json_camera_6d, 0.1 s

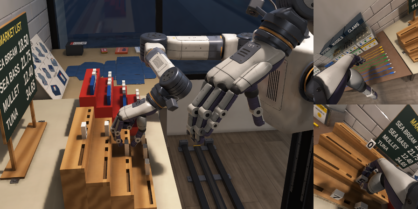R -87 108 1045, -20 91 36, -97 -15 -17, 23, tips 15 28 125, 24 65 126, 7 66 125, -10 40 66, -22 39 60. L 113 32 577, 1 92 39, 95 -13 28, 96, tips 15 12 123, 21 -106 124, 4 -106 125, -13 -107 122, -28 -104 102. Camera 620, -1 -92 -39
{"right": {"position": [-0.087, 0.108, 1.045], "rotation": [0.097, 0.388, -0.916, -0.974, -0.150, -0.167], "gripper": 0.023, "thumb": [0.015, 0.028, 0.125], "index": [0.024, 0.065, 0.126], "middle": [0.007, 0.066, 0.125], "ring": [-0.010, 0.040, 0.066], "little": [-0.022, 0.039, 0.060]}, "left": {"position": [0.113, 0.032, 0.577], "rotation": [-0.312, -0.369, 0.875, 0.950, -0.127, 0.285], "gripper": 0.096, "thumb": [0.015, 0.012, 0.123], "index": [0.021, -0.106, 0.124], "middle": [0.004, -0.106, 0.125], "ring": [-0.013, -0.107, 0.122], "little": [-0.028, -0.104, 0.102]}}

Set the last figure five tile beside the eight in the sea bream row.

{"right": {"position": [-0.086, 0.113, 1.047], "rotation": [0.099, 0.388, -0.917, -0.975, -0.146, -0.167], "gripper": 0.022, "thumb": [0.015, 0.028, 0.124], "index": [0.024, 0.065, 0.126], "middle": [0.007, 0.066, 0.125], "ring": [-0.010, 0.040, 0.066], "little": [-0.021, 0.039, 0.060]}, "left": {"position": [0.113, 0.032, 0.577], "rotation": [-0.312, -0.370, 0.875, 0.950, -0.127, 0.285], "gripper": 0.096, "thumb": [0.015, 0.012, 0.123], "index": [0.021, -0.106, 0.124], "middle": [0.004, -0.106, 0.125], "ring": [-0.013, -0.107, 0.122], "little": [-0.028, -0.104, 0.102]}}
